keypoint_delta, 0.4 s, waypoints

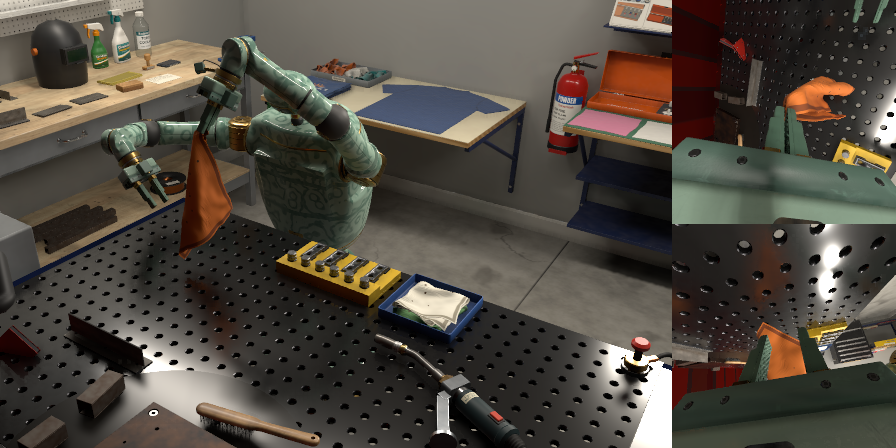R -504 888 1816, 58 71 -39, 56 0 83, 36. L -327 612 1667, -44 83 -33, 47 53 70, 3. Base. Camera 1026, 0 47 88, 100 -1 0

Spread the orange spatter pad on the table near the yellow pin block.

R500500500 L500500500498497497502502503 B500500500
